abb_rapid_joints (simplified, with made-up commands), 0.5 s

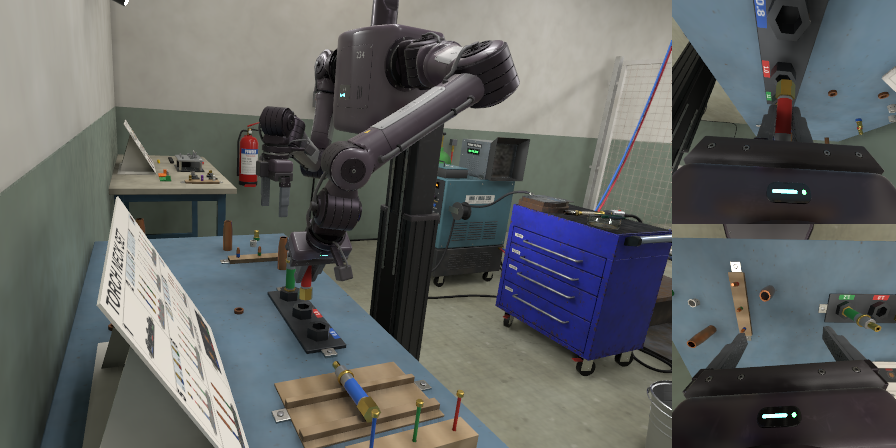R joints 9 -6 -45 104 6 -115 40, 370 60 183, 0 0 -100, 0 100 0, 110. L joints 72 71 -107 86 -49 33 10, 404 327 103, -6 -60 -80, 100 -10 0, 20. Torso joints 829. Base. Camera 785 1077 434, -49 -83 -25, -87 49 8
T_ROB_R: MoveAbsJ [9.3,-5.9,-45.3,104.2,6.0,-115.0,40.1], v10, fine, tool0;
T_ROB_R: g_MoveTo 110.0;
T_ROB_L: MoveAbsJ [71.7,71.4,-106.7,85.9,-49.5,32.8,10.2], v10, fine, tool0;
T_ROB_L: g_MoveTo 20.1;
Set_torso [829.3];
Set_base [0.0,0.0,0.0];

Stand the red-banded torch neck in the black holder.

T_ROB_R: MoveAbsJ [9.3,-5.8,-45.4,104.3,6.0,-115.0,40.2], v10, fine, tool0;
T_ROB_L: MoveAbsJ [66.5,68.7,-106.3,81.6,-44.4,41.4,9.7], v50, fine, tool0;
T_ROB_L: g_MoveTo 0.0;
